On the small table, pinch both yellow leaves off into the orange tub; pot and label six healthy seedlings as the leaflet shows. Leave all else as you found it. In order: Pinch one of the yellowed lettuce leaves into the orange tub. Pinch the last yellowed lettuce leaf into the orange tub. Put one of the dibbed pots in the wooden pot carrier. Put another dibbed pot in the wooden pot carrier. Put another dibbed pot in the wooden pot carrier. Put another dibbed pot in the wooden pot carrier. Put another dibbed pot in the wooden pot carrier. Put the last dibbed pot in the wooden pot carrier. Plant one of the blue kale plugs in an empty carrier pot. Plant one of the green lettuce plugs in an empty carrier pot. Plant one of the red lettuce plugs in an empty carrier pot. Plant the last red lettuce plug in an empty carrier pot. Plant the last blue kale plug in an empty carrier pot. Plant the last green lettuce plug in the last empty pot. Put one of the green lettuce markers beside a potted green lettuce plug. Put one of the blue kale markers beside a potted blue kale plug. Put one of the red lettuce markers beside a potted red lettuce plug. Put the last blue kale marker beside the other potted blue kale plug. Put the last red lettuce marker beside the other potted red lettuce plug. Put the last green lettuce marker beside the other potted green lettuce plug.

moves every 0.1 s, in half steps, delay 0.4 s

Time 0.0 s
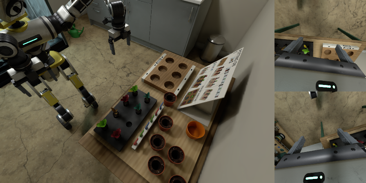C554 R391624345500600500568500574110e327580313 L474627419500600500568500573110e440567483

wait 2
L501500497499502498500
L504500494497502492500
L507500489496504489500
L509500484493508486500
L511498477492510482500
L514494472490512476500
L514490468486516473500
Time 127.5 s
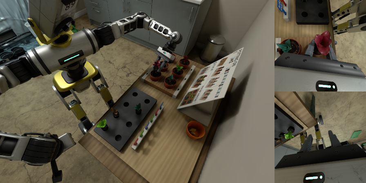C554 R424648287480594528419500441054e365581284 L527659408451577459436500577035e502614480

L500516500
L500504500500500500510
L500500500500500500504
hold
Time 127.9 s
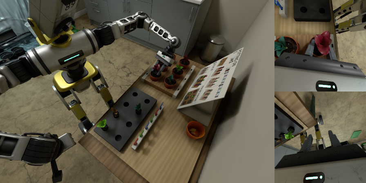C554 R424648287480594528419500441054e365581284 L527666408451577459436500577035e503613479

hold
hold
hold
L509484509
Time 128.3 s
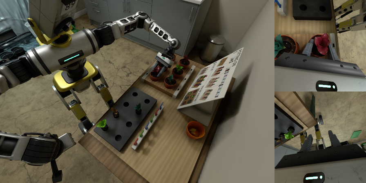C554 R424648287480594528419500441054e365581284 L527668408451577459436500577039e503613479

L520466516
L531450524
L537440526
L524434503
L504432470500500500515
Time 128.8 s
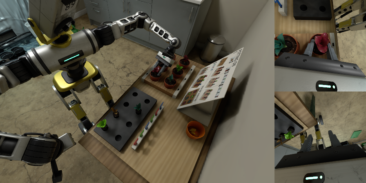C554 R424648287480594528419500441054e365581284 L529664410451577459436500577039e503613479

L486440437
L473454417
L465482405
L461510403
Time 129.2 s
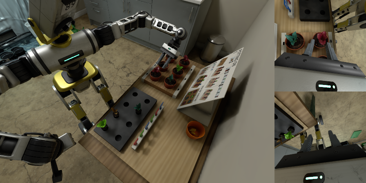C554 R424648287480594528419500441054e365581284 L534650410451577459436500577054e505612478

L463538406498500501500
L465556414
L463566420
Re500500500 L461566421e529486445
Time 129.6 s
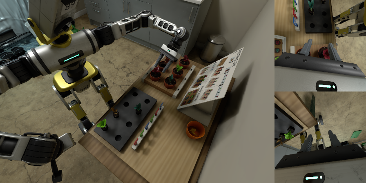C554 R424648287480594528419500441054e365581284 L527645390451577459436500577054e512608470

L459550416e530482438
L453530409e529486432
L443522412e525490429
L442516418e520488432
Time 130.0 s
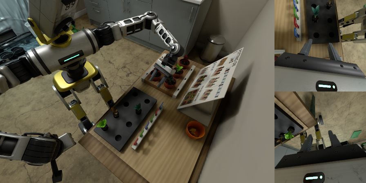C554 R424648287480594528419500441054e365581284 L519659372450577459436499577054e519605459

L454520441e513494445
L470528466e508502464
L486520487
L495506496
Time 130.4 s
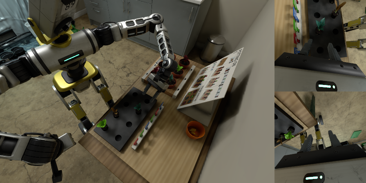C554 R424648287480594528419500441054e365581284 L508663352450577459436500577054e525602443

hold
hold
hold
L495510496
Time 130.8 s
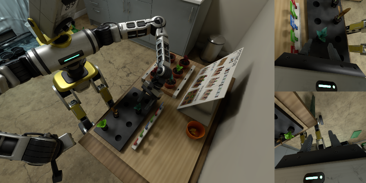C554 R424648287480594528419500441054e365581284 L504667348451577459436500577054e526602438

L490522490
L484532484
L481534481
L482532483500498500500
L486524487
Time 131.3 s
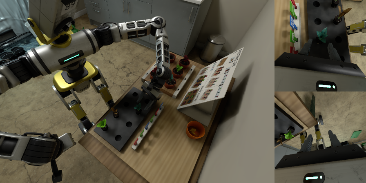C554 R424648287480594528419500441054e365581284 L503670347451577459436500577054e526603437

L492514493
hold
hold
L501500502500500500478
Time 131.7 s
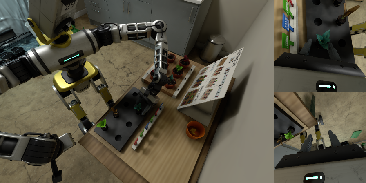C554 R424648287480594528419500441054e365581284 L499676343451577459435500576054e527605432

hold
hold
hold
hold
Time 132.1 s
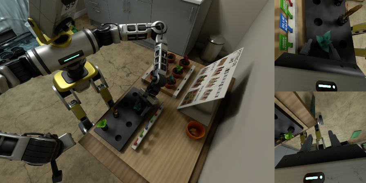C554 R424648287480594528419500441054e365581284 L499677343451577458435500576045e527605431

hold
L500488500
L500474500
L500458500
L502446504
L512444526500498500500e493476538
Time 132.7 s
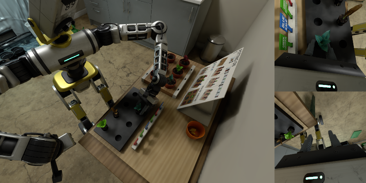C554 R424648287480594528419500441054e365581284 L499676343451577458435500576035e527605432

L526450552500496500500
L538458575500494500500
L545466587500492500500
L548470592501492502500
